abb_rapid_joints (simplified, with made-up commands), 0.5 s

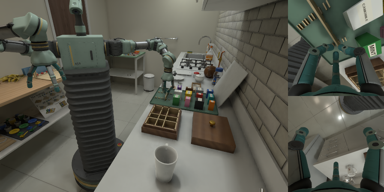R joints 104 32 -82 110 -117 125 126, 434 -121 283, 0 -1 -100, 1 100 -1, 142, tips 0 -82 146, 71 41 146, -71 41 146. L joints 86 111 -100 118 -122 91 36, 211 563 76, 0 -1 -100, 56 83 -1, 13, tips 0 15 146, 13 -8 147, -12 -7 146. Torso joints 463. Base. Camera 1149 115 533, -86 25 -44, 27 96 1
T_ROB_R: MoveAbsJ [104.3,32.0,-82.1,109.6,-117.1,125.2,126.4], v10, fine, tool0;
T_ROB_R: g_MoveTo 142.1;
T_ROB_R: Set_thumb [0.0,-82.3,146.1];
T_ROB_R: Set_index [71.1,41.1,146.3];
T_ROB_R: Set_middle [-71.4,41.2,146.2];
T_ROB_L: MoveAbsJ [85.9,111.0,-100.4,118.0,-122.4,91.5,35.9], v10, fine, tool0;
T_ROB_L: g_MoveTo 13.3;
T_ROB_L: Set_thumb [0.0,15.0,146.2];
T_ROB_L: Set_index [12.6,-7.5,146.6];
T_ROB_L: Set_middle [-12.2,-7.4,146.1];
Set_torso [462.9];
Set_base [0.0,0.0,0.0];

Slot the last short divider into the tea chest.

T_ROB_R: g_MoveTo 141.6;
T_ROB_R: Set_thumb [0.0,-82.0,146.0];
T_ROB_R: Set_index [71.1,40.9,146.4];
T_ROB_R: Set_middle [-71.4,41.1,146.3];
T_ROB_L: MoveAbsJ [85.8,109.7,-106.4,116.5,-122.2,84.4,39.2], v60, fine, tool0;
T_ROB_L: g_MoveTo 13.6;
T_ROB_L: Set_thumb [0.0,15.1,146.2];
T_ROB_L: Set_index [12.8,-7.7,146.7];
T_ROB_L: Set_middle [-12.6,-7.5,146.2];
